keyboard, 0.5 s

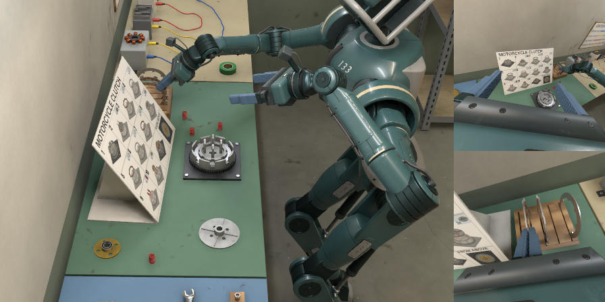R -180 1124 1694, -70 71 -1, -1 1 100, 3. L 71 820 1236, -83 38 42, 48 8 87, 110. Base. Camera 1236, 2 63 77, 100 -3 0

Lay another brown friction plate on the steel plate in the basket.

R> d30 r47 s6 k7 l2 x3
